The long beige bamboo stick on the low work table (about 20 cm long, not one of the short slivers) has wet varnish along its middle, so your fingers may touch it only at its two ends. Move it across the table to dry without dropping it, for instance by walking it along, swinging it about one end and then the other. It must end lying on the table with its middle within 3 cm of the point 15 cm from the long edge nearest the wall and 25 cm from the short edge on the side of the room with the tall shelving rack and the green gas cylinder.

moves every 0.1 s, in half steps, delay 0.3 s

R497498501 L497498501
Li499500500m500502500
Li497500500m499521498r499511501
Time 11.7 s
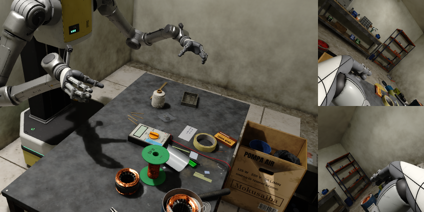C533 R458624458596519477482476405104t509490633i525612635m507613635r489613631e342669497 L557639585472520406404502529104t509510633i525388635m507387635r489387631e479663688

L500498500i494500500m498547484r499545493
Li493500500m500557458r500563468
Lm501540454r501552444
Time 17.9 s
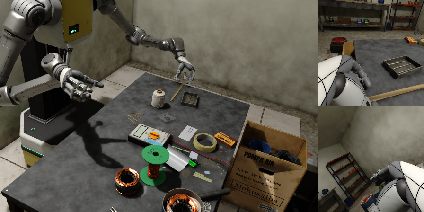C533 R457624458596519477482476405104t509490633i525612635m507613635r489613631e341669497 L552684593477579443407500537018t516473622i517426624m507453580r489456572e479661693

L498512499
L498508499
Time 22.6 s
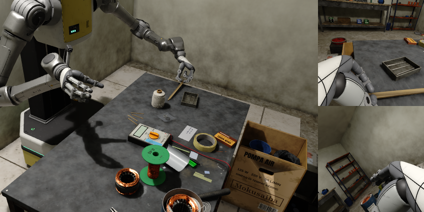C533 R458624458596519477482476405104t509490633i525612635m507613635r489613631e342669497 L552682592477579443407500537000t518461622i519440624m507452571r489455563e486648701

Lt500495499i501505498m500500499r500500499e538428507
Lt500495498m500500501r500500501e534434501
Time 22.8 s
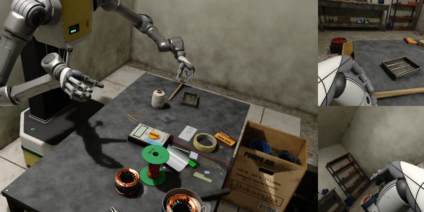C533 R458624458596519477482476405104t509490633i525612635m507613635r489613631e341669497 L552682592477579443407500537000t518461622i519440624m507452570r489454562e491639705

Lt500496498e530440498
Lm500500502r500501502e527446495
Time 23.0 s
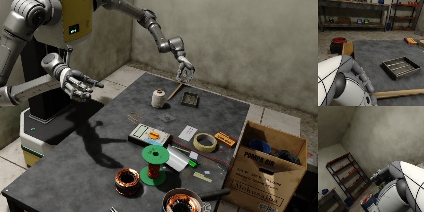C533 R458624458596519477482476405104t509490633i525612635m507613635r489613631e342669497 L552682592477579443407500537000t518461622i519440624m507452569r489454561e495631706

L496498501t500496498e521458494
L489498502500502500500t500495498
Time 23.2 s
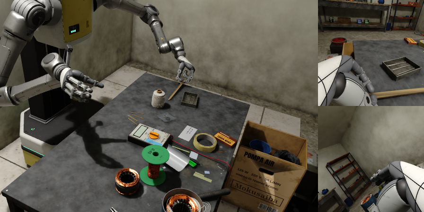C533 R458624458596519477482476405104t509490633i525612635m507613635r489613631e342669497 L552682592477579443407500537000t518461623i519440625m507452569r489454561e498624707

L477498507500506500500t500495498
L464494507500510500500t500495499
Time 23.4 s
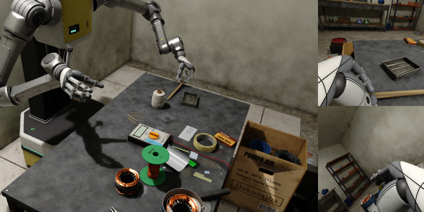C533 R458624458596519477482476405104t509490633i525612635m507613635r489613631e342669497 L552682592477579443407500537000t518461622i519440625m507452570r489454562e501619707

L448492503500512500500
L434492496500512500500
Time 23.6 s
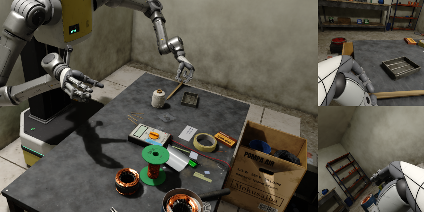C533 R458624458596519477482476405104t509490633i525612635m507613635r489613631e341669497 L551682592477579443407500537000t518461622i519440625m507452571r489455563e502616707

L424494487500510500500
L417494471500508500500t500495498
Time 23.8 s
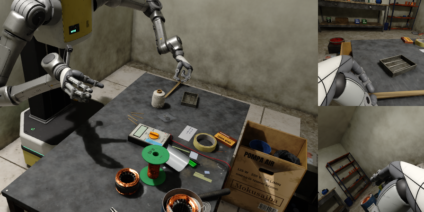C533 R458624458596519477482476405104t509490633i525612635m507613635r489613631e341669497 L548682593475579444408500540000t518461622i520440625m507452571r489455563e501615708

L409496456502506501500t500495498
L409496445t501494498i501506497e500548477
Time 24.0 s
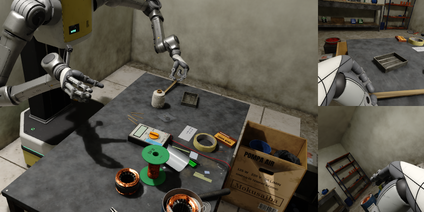C533 R458624458596519477482476405104t509490633i525612635m507613635r489613631e341669497 L541681593473579445410500544000t518461623i519440625m507452571r489455563e500615710

L408496435501500498500t501493497i501507496m500500499r500499499e502560463
L412496430500496500500t501492497i501508496m500500498r500499498
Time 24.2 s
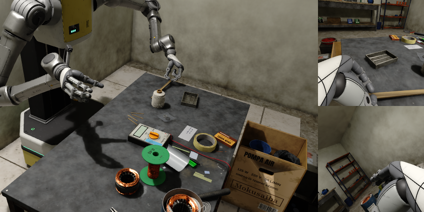C533 R458624458596519477482476405104t509490633i525612635m507613635r489613631e341669497 L533681590472579446411500547000t518461623i519440625m507452571r489455563e498618710

L416496425500496500500t501491496i501509495
L420498420500496500500t501490497i502510495m500499498
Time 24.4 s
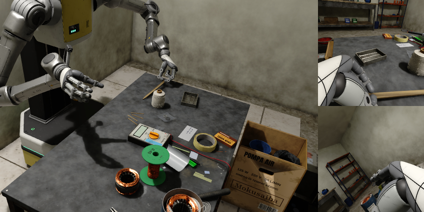C533 R458624458596519477482476405104t509490633i525612635m507613635r489613631e342669497 L521680583471580447412500547000t518461623i520440625m507452571r489455563e498626707

L423496416500494500500t501490497i502510495e503580410
L426496413502492501500t501490497r500499499e503574398
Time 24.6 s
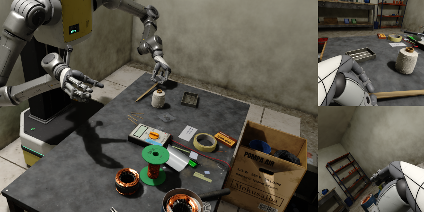C533 R458624458596519477482476405104t509490633i525612635m507613635r489613631e342669497 L515680578472580447411500546000t518461622i519440625m507452570r489454562e498630704

L431496411503494499500t501491496e500570388
L434498408501494498500e494566382
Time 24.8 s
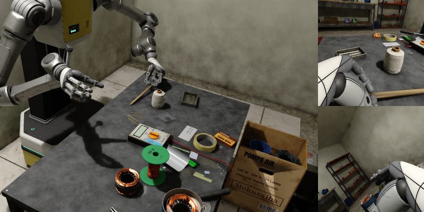C533 R458624458596519477482476405104t509490633i525612635m507613635r489613631e342669497 L507680569473580446411500545000t518461622i519440625m507452569r489454561e498639696

L440498405500494500500t501492496i501509495e489558378
L444498405500492500500t500495498i500506497e485548377
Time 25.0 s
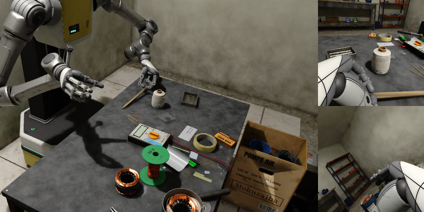C533 R458624458596519477482476405104t509490633i525612635m507613635r489613631e342669497 L499680560475580446409500542000t518461623i520440625m507451568r489454561e498646686

L447498401500492500500t500496498i500505497m500501501r500501501e482538375
L452498399500494500500m500501502r500501502e477528376
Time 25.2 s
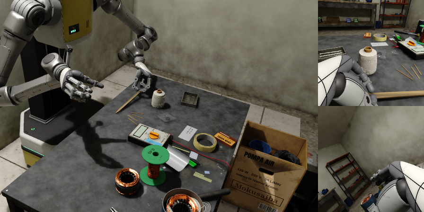C533 R458624458596519477482476405104t509490633i525612635m507613635r489613631e342669497 L493680551476581446409500540000t518461623i520440625m507451568r489453560e498653674

L457498398500494500500r500501502e473520381
L460498400498494499500t500494498e470514384
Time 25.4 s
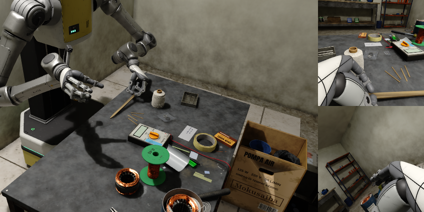C533 R458624458596519477482476405104t509490633i525612635m507613635r489613631e342669497 L487680540477581445407500538000t518461622i519440625m507451568r489453560e497659661

L463498398498494499500t500493498i501506497e469506388
L466500397498494499500t500492497i501507496m500500499r500500499e466500391
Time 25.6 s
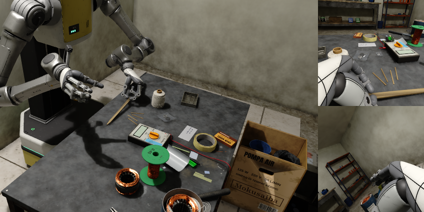C533 R458624458596519477482476405104t509490633i525612635m507613635r489613631e342669497 L482680530479581445407499536000t518462622i519440624m507452569r489454561e495662648

L466498395498494499500t501491497i502508496e462494396
L467500398498494499500t501491497i502509496r500499498e459490399
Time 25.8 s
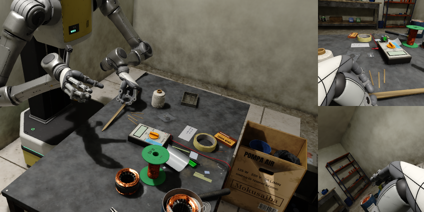C533 R457624458596519477482476405104t509490633i525612635m507613635r489613631e342669497 L478680519480581444406500534000t518462622i519440624m507452570r489454562e492663636

L470502397497494501500t501490496i502510495m500499499e461480404
L470504397496494501500t500491497e481456402
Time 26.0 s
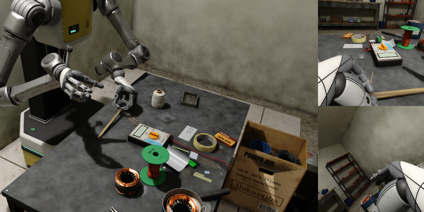C533 R458624458596519477482476405104t509490633i525612635m507613635r489613631e342669497 L475680508481581444405500532000t518461622i519440624m507452569r489454562e488663625

L472504397496494501500t500491497e497432398
L474506396t501490497e500416394
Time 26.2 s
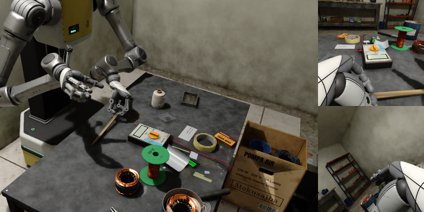C533 R457624458596519477482476405104t509490633i525612635m507613635r489613631e342669497 L471680494482580443404500529000t518461622i520440625m507452569r489454561e482661609

L477508401497496501500t501490496e488416399
L479510413498496499500e475424411
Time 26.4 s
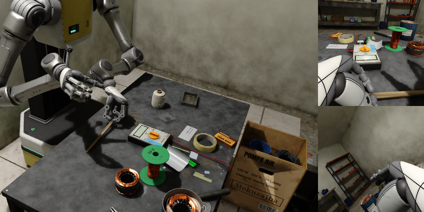C533 R457624458596519477482476405104t509490633i525612635m507613635r489613631e342669497 L468681486483580442404500528000t518461622i520440625m507451568r489453560e481658604

L485514433498496499500e472438429
L490516454e475454449
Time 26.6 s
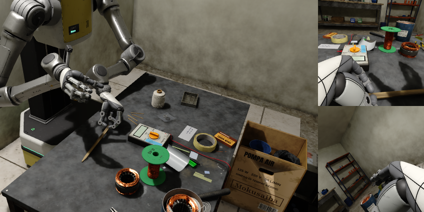C533 R458625458596519477482476405104t509490633i525612635m507613635r489613631e342669497 L466682475484579441404500526000t518461623i519440624m507451568r489453560e481650593

L498514476499498502500e487468470
L501510492e497480484
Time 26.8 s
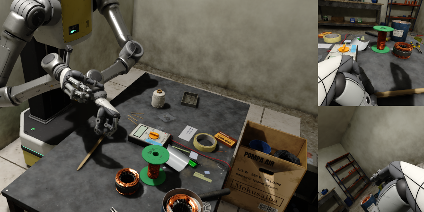C533 R458624458596519477482476405104t509490633i525612635m507613635r489613631e342669497 L463683465485579441403500525000t518461623i519440625m507451568r489453560e479642583

L502506501e501488492
Lt501493497i501507496
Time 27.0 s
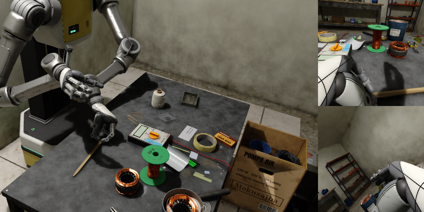C533 R457624458596519477482476405104t509490633i525612635m507613635r489613631e342669497 L462685459486579440403500524000t518461623i519440625m507451568r489453560e476637578

Lt500495498i500505498r500500501
Lt500495498m500501502r500501502
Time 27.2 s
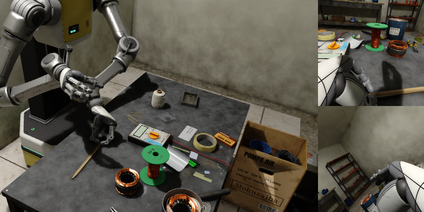C533 R458624458596519477482476405104t509490633i525612635m507613635r489613631e342669497 L462686458486579440403500523000t518461623i519440625m507451568r489453560e476635576

hold
Lt500497499i500503499m500500501r500501500
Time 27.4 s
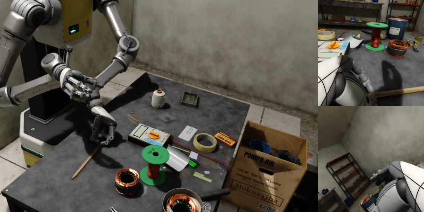C533 R457624458596519477482476405104t509490633i525612635m507613635r489613631e342669497 L462687458485579440403500523000t518461623i519440624m507451568r489453560e476634576

Lt500499500i501500500m500499499r500499499
Lt500501500i500499500
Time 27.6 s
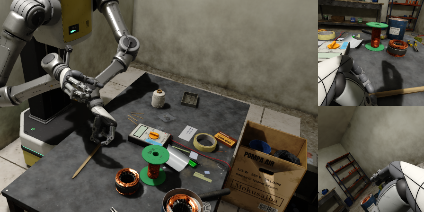C533 R457624458596519477482476405104t509490633i525612635m507613635r489613631e342669497 L462686458485579440403500523000t518462622i519440624m507451568r489454561e476634576

Lr500499499
Lt500502500i500498500
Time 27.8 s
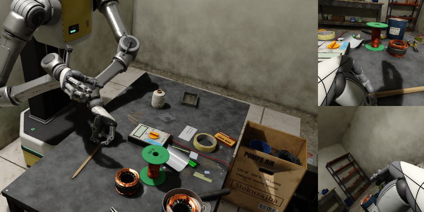C533 R457624458596519477482476405104t509490633i525612635m507613635r489613631e342669497 L462686458485579440403500523000t518462622i519440624m507452570r489454562e476634576

Lt500502500i500498500
Lt499505500i499494500
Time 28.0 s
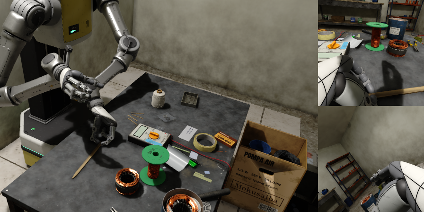C533 R457624458596519477482476405104t509490633i525612635m507613635r489613631e342669497 L462687458485579440403500523000t518462623i520440624m507451569r489453561e476634576

Lt499508500i499491500m500501505r500502505
Li499491500m500500506r500501505
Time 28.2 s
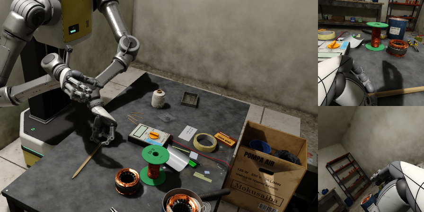C533 R458624458596519477482476405104t509490633i525612635m507613635r489613631e342669497 L462687458485579440403500523002t517463623i519439624m507451569r489453560e476634576

Lm499500506r500501506
Lm499501506r500501505
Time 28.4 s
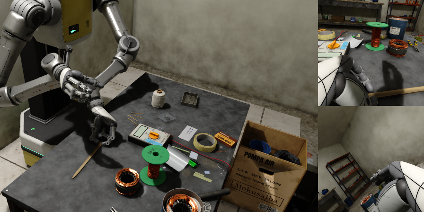C533 R458624458596519477482476405104t509490633i525612635m507613635r489613631e342669497 L462687458485579440403500523007t517466623i519435624m507451569r489453561e476634576

Lt500501500i500500499r500502505
L499496502t499503499i499499499m500501504
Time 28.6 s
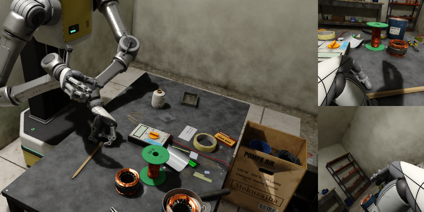C533 R458624458596519477482476405104t509490633i525612635m507613635r489613631e342669497 L462687458485579440403500523014t516470622i518429624m507452574r489454565e476634576

L499490504r500501502e506488496
L499478508t500501500e519472494
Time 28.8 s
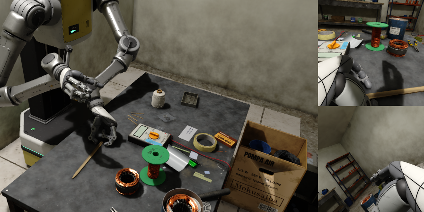C533 R458624458596519477482476405104t509490633i525612635m507613635r489613631e342669497 L462687458485579440403500523015t516471622i518428624m506453578r489456569e476634576

L501464515e528466497
L499452527e539458503
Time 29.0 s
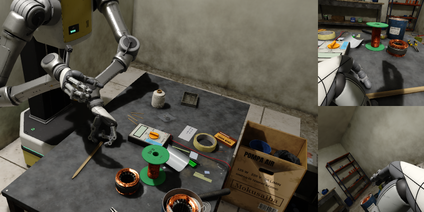C533 R457624458596519477482476405104t509490633i525612635m507613635r489613631e342669497 L462686458485579440403500523017t516473622i517427624m507453580r489457571e477633576

L496440541e551446507
L493432551e552450514
